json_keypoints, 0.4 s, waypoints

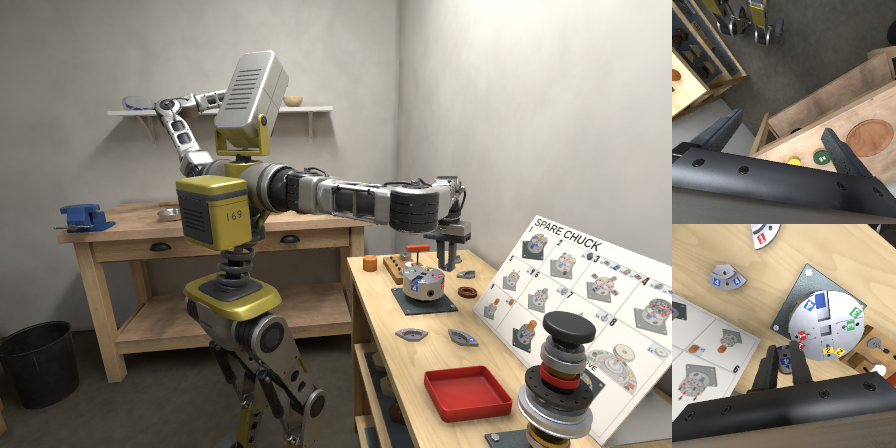R 309 -481 130, 1 -6 -100, 2 100 -6, 17. L 331 316 410, 0 0 -100, 0 100 0, 110. Base. Camera -552 -799 509, 74 60 -28, 62 -78 -3
{"right": {"points": [308.3, -474.2, 249.7, 308.9, -499.5, 130.9, 309.8, -462.4, 128.9]}, "left": {"points": [331.4, 316.0, 529.8, 331.2, 380.9, 409.8, 331.4, 250.9, 409.8]}, "base": [0.0, 0.0, 0.000]}

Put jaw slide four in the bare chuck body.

{"right": {"points": [221.1, -424.3, 240.2, 221.5, -435.8, 120.3, 221.4, -415.8, 120.1]}, "left": {"points": [331.3, 315.8, 530.4, 331.2, 380.7, 410.4, 331.4, 250.7, 410.4]}}
